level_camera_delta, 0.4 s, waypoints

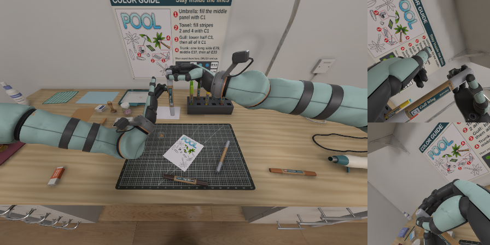R -34 131 318, -98 0 -18, -18 0 98, 7, tips 12 28 104, 20 47 105, 5 47 105. L -33 187 330, 88 -44 19, 26 11 -96, 0, tips 54 -80 67, 19 -58 82, 4 -59 87. Base. Head 0 23. Camera 431, 0 69 72, 100 0 0

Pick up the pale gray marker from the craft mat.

R500500500500500500493t502516495i498493498m499493496 L540502485502500501500t500500500i500499501m500500500 B500500500
